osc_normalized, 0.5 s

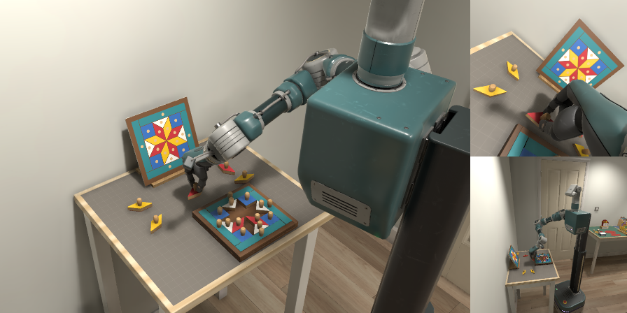R 479 -59 88, 1 0 -100, 98 -19 1, 2, tips 15 33 125, 16 57 126, 7 44 64, -10 41 58, -22 41 52. Camera -163 673 923, 46 -65 -61, -80 -60 3

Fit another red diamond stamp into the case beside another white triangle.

[-0.603, -0.379, -0.018, -0.004, 0.002, 0.162, 1.00, 0.000, 0.000, 0.000, 0.000, 0.000, 0.000, 0.000, 0.000, 0.000, 0.000, 0.000, 0.000, 0.000, 0.000, 0.000]
